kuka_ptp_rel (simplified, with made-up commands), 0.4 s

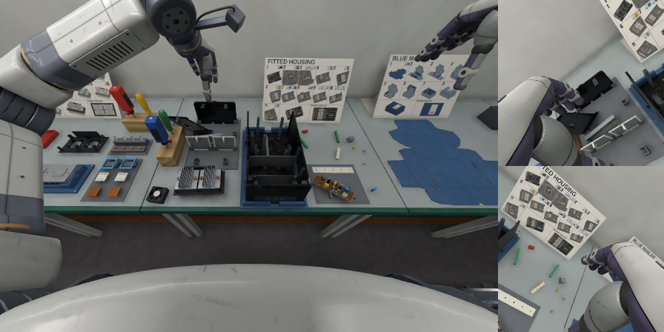R joints 0 119 20 106 -72 65 -154, 487 -390 451, 0 0 -100, 100 0 0, 96, tips 15 -12 123, 21 106 124, 4 106 125, -13 107 122, -28 104 102. L joints 95 35 -72 104 65 -94 63, 576 108 360, 1 0 -100, -100 2 -1, 78, tips 15 -1 125, 21 -94 126, 4 -94 125, -12 -94 122, -28 -95 107. Torso joints 680. Base. Head 0 54. Camera 123 1 615, 58 0 -81, 0 -100 0

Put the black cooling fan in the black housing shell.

R: PTP_REL {A1 -0.04, A2 0.30, A3 0.29, A4 -0.34, A5 0.39, A6 0.23, A7 -0.17}
L: PTP_REL {A1 -6.33, A2 14.01, A3 -2.78, A4 12.91, A5 -2.72, A6 7.57, A7 -0.03}
L: GRIP(76.7)
L: SET_thumb({thumb_x 0.0, thumb_y 6.9, thumb_z -1.1})
L: SET_index({index_x -0.1, index_y -1.9, index_z -0.9})
L: SET_middle({middle_x 0.1, middle_y 0.0, middle_z 0.0})
SET_torso({t1 -3.0})
